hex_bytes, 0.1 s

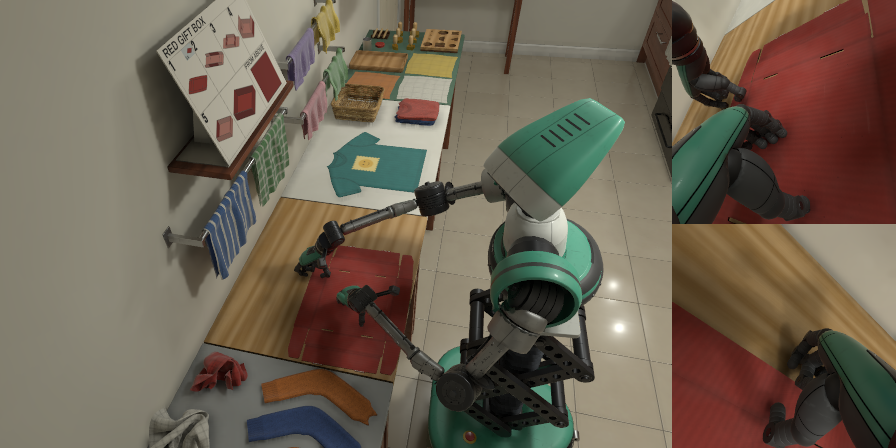R -145 1303 1136, 14 99 -2, -96 14 24, 27, tips 17 17 107, 16 76 108, 6 44 74, -10 40 66, -21 39 60. L -8 1286 973, -1 100 1, 30 1 -96, 74, tips 15 -2 124, 21 -91 125, 4 -92 126, -12 -92 122, -28 -93 108. Base. Camera 1303, -4 68 73, 100 6 0

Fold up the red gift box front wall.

7FD7EF803800800800B44800800800800800800800800800800800800800800800800800800800800800362800800800800800800800800800800800800800800800800800800
